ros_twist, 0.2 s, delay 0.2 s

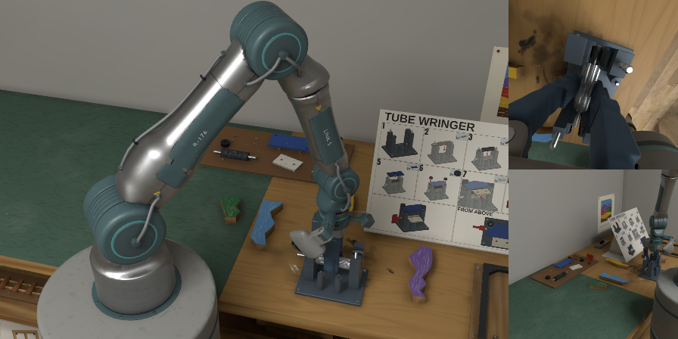R 394 -246 58, 0 0 -100, -97 -26 1, 24. Base. Camera -662 -733 1238, 66 43 -62, 52 -85 -3

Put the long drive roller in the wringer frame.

twist: {linear: {x: 0.001, y: 0.000, z: -0.003}, angular: {x: 0.00, y: 0.00, z: 0.00}}
gripper: {position: 0.013}
cmd_vel: {linear: {x: 0.000, y: 0.000}, angular: {z: 0.00}}
